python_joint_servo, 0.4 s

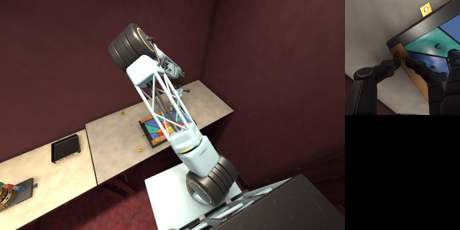R joints -22 50 -48 109 53 46 152, 671 -145 923, 0 1 -100, -89 46 0, 9, tips 0 -16 173, 30 105 171, 0 17 176, -30 104 171. Torso joints 561. Base. Head -24 52. Camera 9 174 1705, 57 -25 -79, -40 -92 0
arm.servo_j([-0.380, 0.867, -0.832, 1.904, 0.917, 0.807, 2.653])
arm.gripper.move(0.009)
arm.move_thumb(0.000, -0.016, 0.173)
arm.move_index(0.030, 0.105, 0.171)
arm.move_middle(0.000, 0.017, 0.176)
arm.move_ring(-0.030, 0.104, 0.171)
torso.move(0.561)
base.move(0.000, 0.000, 0.000)
head.move(-0.412, 0.905)

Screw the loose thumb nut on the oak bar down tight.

arm.servo_j([-0.304, 0.802, -0.712, 1.905, 0.782, 0.735, 2.143])
arm.gripper.move(0.037)
arm.move_thumb(0.000, -0.031, 0.176)
arm.move_index(0.030, 0.124, 0.157)
arm.move_middle(0.000, 0.030, 0.178)
arm.move_ring(-0.030, 0.125, 0.157)
base.move(0.000, 0.000, -0.001)
